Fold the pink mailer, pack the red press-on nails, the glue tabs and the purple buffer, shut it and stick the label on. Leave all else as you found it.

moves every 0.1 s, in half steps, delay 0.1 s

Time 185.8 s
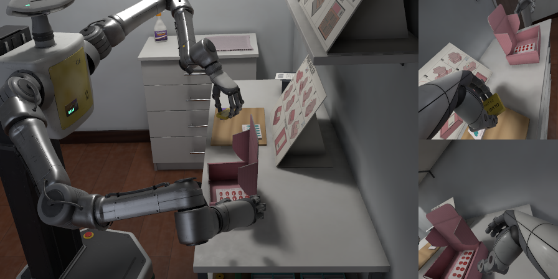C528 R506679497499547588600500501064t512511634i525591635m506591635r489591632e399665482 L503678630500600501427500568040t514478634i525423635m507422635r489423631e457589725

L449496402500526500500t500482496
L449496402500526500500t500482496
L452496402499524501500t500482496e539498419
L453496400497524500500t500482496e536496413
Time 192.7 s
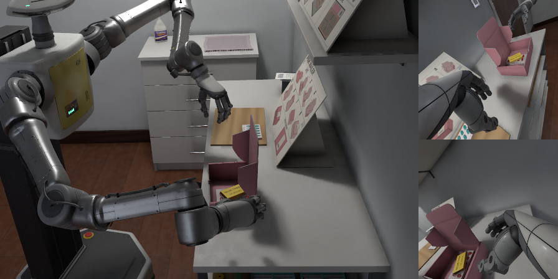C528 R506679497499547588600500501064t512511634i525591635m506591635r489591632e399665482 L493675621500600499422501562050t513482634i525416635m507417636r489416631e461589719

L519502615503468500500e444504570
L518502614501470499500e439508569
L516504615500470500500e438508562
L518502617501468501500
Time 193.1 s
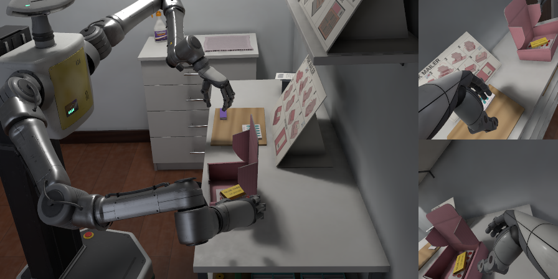C528 R506679497499547588600500501064t512511634i525591635m506591635r489591632e399665482 L497676645500600499410501543050t513482634i525416635m507417636r489416631e448591735

L519502615503468500500
L518502614503468500500
L518502608500470500500
L514500600500472500500
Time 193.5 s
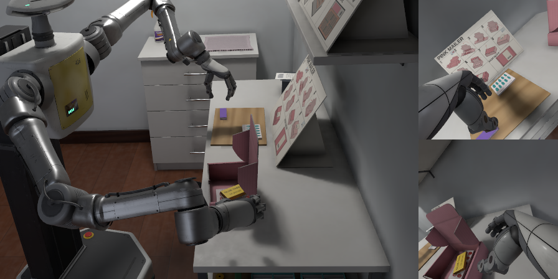C528 R506679497499547588600500501064t512511634i525591635m506591635r489591632e399665482 L501677669500600500402500522050t513482634i525416635m507417636r489416631e434593747

L511500583501478499500
L508500562503482500500
L504500534
L502498513
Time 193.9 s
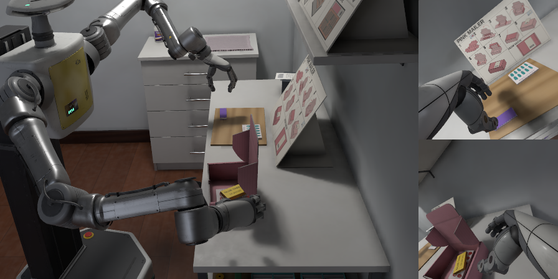C528 R506679497499547588600500501064t512511634i525591635m506591635r489591632e399665482 L503677688500600500400500504050t513482634i525416635m507417636r489416631e423594753

hold
hold
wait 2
L497498497
L498498496
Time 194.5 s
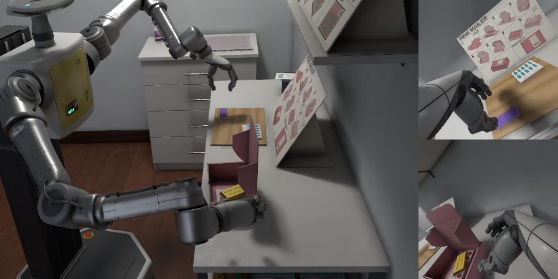C528 R507679497499547588600500501064t512511634i525591635m506591635r489591632e399665482 L503677688500600500400500504050t513482634i525416635m507417636r489416631e423594753

hold
hold
L497498500
hold
L497512500
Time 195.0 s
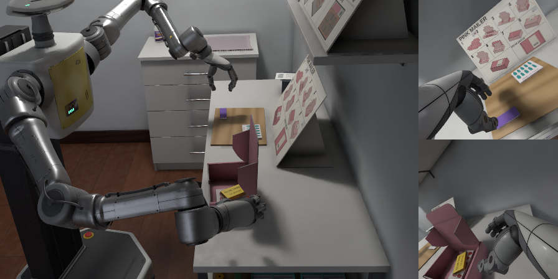C528 R507679497499547588600500501064t512511634i525591635m506591635r489591632e399665482 L503677688500600500400500504050t513482634i525416635m507417636r489416631e423594753

L499536501
L499560504
L499574504500502500500e535514486
L499578504e539518484
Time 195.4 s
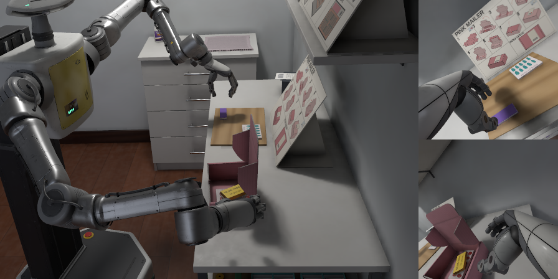C528 R507679497499547588600500501064t512511634i525591635m506591635r489591632e399665482 L504688688500600501400500504050t513482634i525416635m507417636r489416631e428596751

L499576501499502499500e540522483
L497568500
L497554500
L497534500
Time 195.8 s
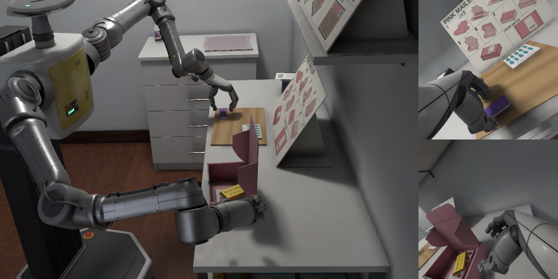C528 R507679497499547588600500501064t512511634i525591635m506591635r489591632e399665482 L504701688500600500400500505050t513482634i525416635m507417636r489416631e434600749

hold
hold
hold
hold
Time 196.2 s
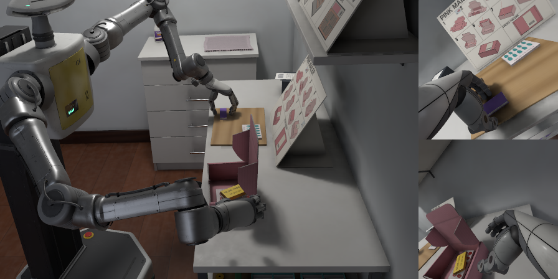C528 R506679497499547588600500501064t512511634i525591635m506591635r489591632e399665482 L504705688500600500400500505050t513482634i525416635m507417636r489416631e436602749

Lt500497501i500503501m500504500r500504500
Lt501496501i500505501m500505500r500505500
Lt501496500i500505500m500505500r500505500
Lt501495500i500506500m500506500r500505500
Lt501495500i500507500m500506500r500505500
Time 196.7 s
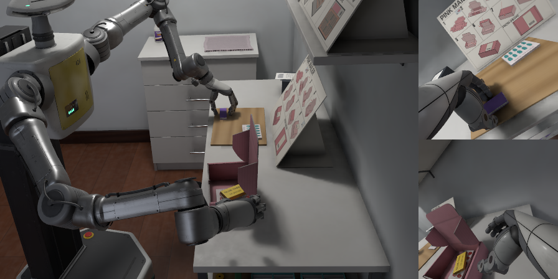C528 R507679497499547588600500501064t512511634i525591635m506591635r489591632e399665482 L504705688500600500400500505042t514479634i525420636m507421636r489420632e436602749

Li500506500m500506500r500505500
Lt501496500i500507500m500506500r500505500
Lt501496500i500507500m500506500r500505500
Lt501495500i500507500m500506500r500506500
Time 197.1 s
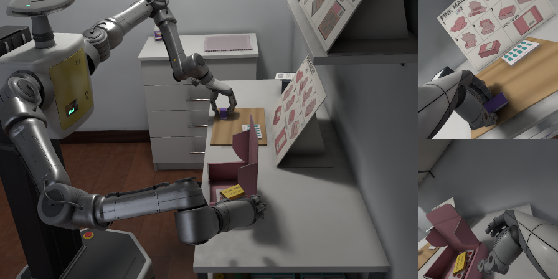C528 R507679497499547588600500501064t512511634i525591635m506591635r489591632e399665482 L504705688500600500400500505029t515474634i525428636m507429636r489427632e436602749

Lt500500499m500503500r500506500
Lt501493498i499504498m500502498r500507500
Lt501485496i499507497m500503498
Lt502480495i499508497r500503499
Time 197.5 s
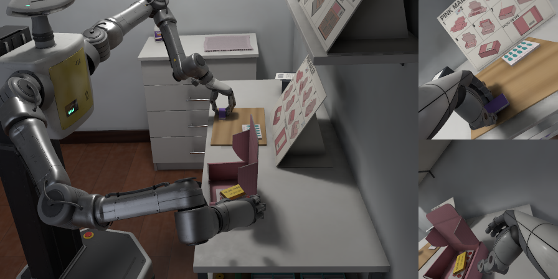C528 R506679497499547588600500501064t512511634i525591635m506591635r489591632e399665482 L504704688500600500400500505025t515474634i525433636m507433635r489434632e435602749

Lt502481496m499503499r500504499
Lt502482496m499504499
Lt501482495i499509497
Lt501482495r500505498
